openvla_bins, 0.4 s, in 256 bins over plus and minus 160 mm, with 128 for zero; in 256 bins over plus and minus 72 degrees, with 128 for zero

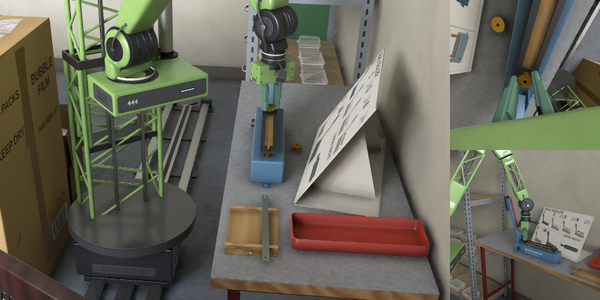R 125 -112 1669, -3 89 46, -90 18 -40, 25. Base. Camera 757, 2 -89 -46

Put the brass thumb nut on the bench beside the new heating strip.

128 126 127 128 113 120 37 128 128 128
